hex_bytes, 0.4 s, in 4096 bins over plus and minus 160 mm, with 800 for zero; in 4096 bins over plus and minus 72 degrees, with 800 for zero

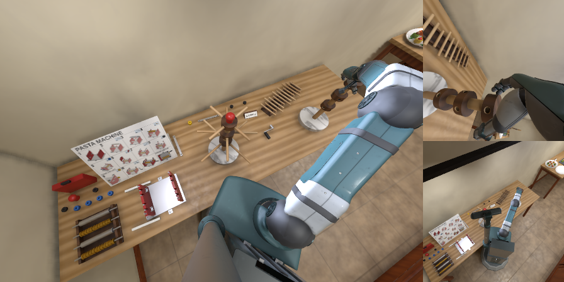R 700 543 573, 63 78 2, -4 0 100, 85, tips 15 -3 125, 24 97 125, 7 99 125. Base. Camera 1737, 0 90 43, 100 0 0

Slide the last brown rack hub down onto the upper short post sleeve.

7A784584B80C7FB80C2148008008008008008008037F37FC800800800
